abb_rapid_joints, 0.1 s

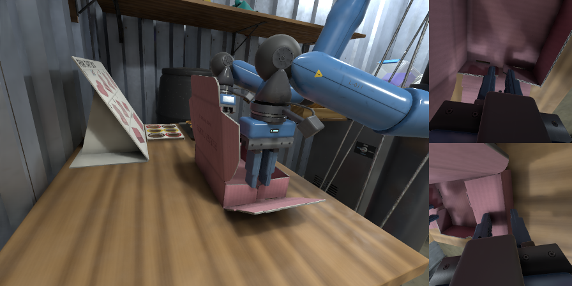R joints -3 11 97 22 -103 -1, 508 -112 889, 4 37 -93, 18 -92 -36, 36. L joints -16 10 99 0 -108 -66, 477 104 875, 1 0 -100, -99 -15 -1, 21. Torso joints 718. Base. Camera 645 437 1068, -20 -92 -32, -98 19 7
T_ROB_R: MoveAbsJ [-2.8,11.2,96.6,22.3,-103.3,-0.9], vmax, fine, tool0;
T_ROB_R: g_MoveTo 35.6;
T_ROB_L: MoveAbsJ [-15.6,9.9,98.8,-0.1,-108.3,-65.9], vmax, fine, tool0;
T_ROB_L: g_MoveTo 20.8;
Set_torso [718.1];
Set_base [0.0,0.0,0.0];

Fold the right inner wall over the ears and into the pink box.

T_ROB_R: MoveAbsJ [-5.9,10.5,97.2,16.3,-101.4,0.6], vmax, fine, tool0;
T_ROB_R: g_MoveTo 35.2;
T_ROB_L: MoveAbsJ [-15.4,9.9,98.1,0.1,-108.0,-66.3], vmax, fine, tool0;
T_ROB_L: g_MoveTo 22.3;
Set_base [0.0,0.1,0.0];
